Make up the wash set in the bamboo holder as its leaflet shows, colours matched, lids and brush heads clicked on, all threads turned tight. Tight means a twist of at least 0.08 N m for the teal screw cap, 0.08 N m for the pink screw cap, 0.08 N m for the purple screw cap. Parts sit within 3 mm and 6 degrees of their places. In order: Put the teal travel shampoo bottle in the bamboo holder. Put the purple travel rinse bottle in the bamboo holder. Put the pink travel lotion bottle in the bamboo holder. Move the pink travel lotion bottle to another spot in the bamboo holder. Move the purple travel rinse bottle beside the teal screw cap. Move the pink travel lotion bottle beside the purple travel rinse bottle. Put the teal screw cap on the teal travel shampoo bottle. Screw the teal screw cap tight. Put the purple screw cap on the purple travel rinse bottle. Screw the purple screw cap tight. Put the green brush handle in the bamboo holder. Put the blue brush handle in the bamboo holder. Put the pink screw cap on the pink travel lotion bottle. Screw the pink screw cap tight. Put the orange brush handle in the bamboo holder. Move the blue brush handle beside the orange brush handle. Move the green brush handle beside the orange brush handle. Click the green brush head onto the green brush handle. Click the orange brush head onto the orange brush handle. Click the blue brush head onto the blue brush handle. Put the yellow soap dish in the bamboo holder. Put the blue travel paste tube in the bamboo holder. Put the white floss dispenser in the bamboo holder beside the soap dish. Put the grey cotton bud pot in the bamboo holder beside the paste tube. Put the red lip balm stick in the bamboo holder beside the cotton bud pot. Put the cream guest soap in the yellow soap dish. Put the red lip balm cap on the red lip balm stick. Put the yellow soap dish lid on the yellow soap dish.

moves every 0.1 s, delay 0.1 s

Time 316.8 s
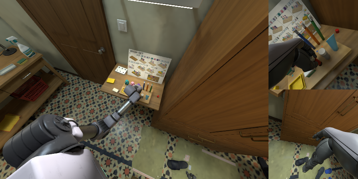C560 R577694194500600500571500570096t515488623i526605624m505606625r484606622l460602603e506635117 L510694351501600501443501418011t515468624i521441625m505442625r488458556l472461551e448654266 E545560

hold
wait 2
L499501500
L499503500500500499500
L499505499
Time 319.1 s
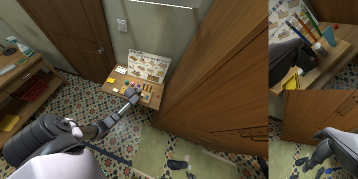C560 R577694194500600500571500570096t515488623i526605624m505606625r484606622l460602603e506635117 L510703350502600501443502418011t515468624i521441625m505442625r488458556l472461551e447655265 E545560

Li500499500m500499500
hold
Lt500500499i500499500m500499500
Lt500501500i500499500m500499500
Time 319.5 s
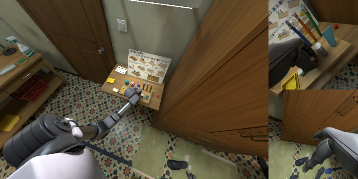C560 R577694194500600500571500570096t515488623i526605624m505606625r484606622l460602603e506635117 L510703350502600501443502418015t515470624i522440625m505441625r488458556l472461551e447655265 E545560

Lt500505500i501494500m500494500
Lt500506501i501493500m500490500r500501505l500501504
Lt500504501m500493500r500502506l501502505
Lt500501500m500497500r500502506l500501506
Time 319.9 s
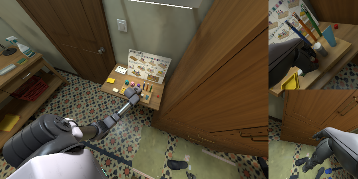C560 R577694194500600500571500570096t515488623i526605624m505606625r484606622l460602603e506635117 L510703350502600501443502418026t515475624i522434625m505433625r488459559l473461553e447655265 E545560

L500498500t500498500r500501505l500501504
L500488500m500501500l500500503
L497477501t500501500i500498500m500498500
L482471506500498500500t500506500i501494500m500495500r500500501l500500501
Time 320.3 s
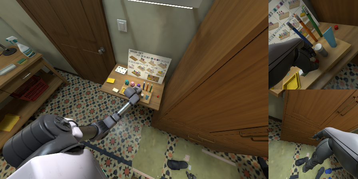C560 R577694193500600500571500570096t515488623i526605624m505606625r484606622l460602603e506635117 L510699350502600501443502418027t515474624i522432625m505432625r489460565l473462559e447655265 E545560

L464476511t500509500i501491500m500491500
L448487515499497501500t500509500i501491500m500491500
L440499518499497501500
L439506519499496501500
